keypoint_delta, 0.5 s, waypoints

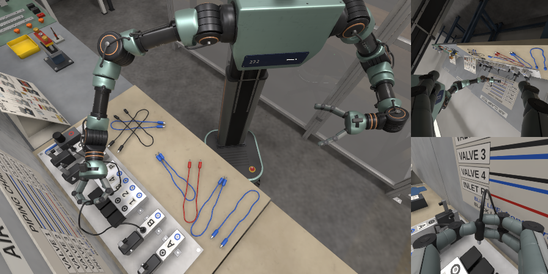R -360 762 183, 8 27 -96, -100 -2 -9, 6, tips 0 -12 127, 12 11 130, -12 11 130. L 464 717 485, -93 35 13, 1 36 -93, 126, tips 0 75 145, 12 -74 147, -12 -74 147. Base. Camera 1780, 2 86 51, 100 -2 0

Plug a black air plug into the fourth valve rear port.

R464570589475459489488457493t500516490i500484491m500484491 L500500500 B500500500
